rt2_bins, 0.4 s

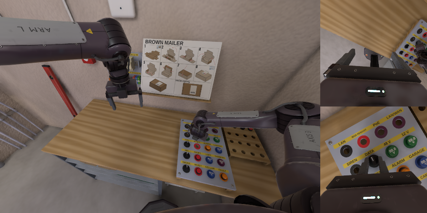R 482 -338 84, 35 -36 -87, -72 -70 0, 27. L 513 65 400, 0 0 -100, 0 -100 0, 110. Base. Camera 138 -16 734, 71 -13 -69, -18 -98 0

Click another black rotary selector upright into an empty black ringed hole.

0 127 128 115 128 128 128 255 126 129 129 128 128 128 0 128 128 128
